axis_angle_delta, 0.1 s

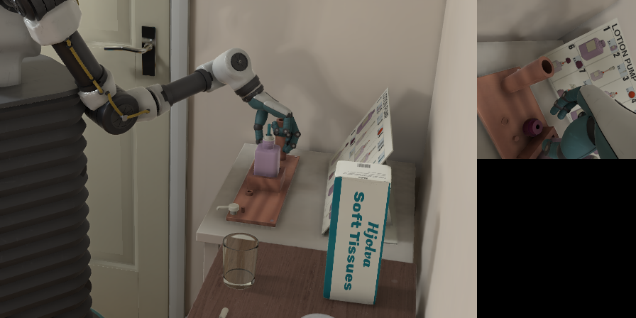R 569 -265 78, -15 -27 -95, 89 -45 -1, 40, tips 15 19 124, 24 74 125, 6 75 125, -10 40 66, -21 39 59. Base. Camera -581 -1589 823, 56 72 -41, 80 -60 4

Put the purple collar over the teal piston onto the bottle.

position: 0.0 0.0 -1.6; rotation: 0.13 -0.89 0.44 0.2; gripper: 4.3; thumb: 0.0 -0.2 0.0; index: 0.0 0.2 0.0; middle: 0.0 0.0 0.0; ring: 0.0 0.0 0.1; little: 0.0 0.1 0.0
base: 0.0 0.0 0.0
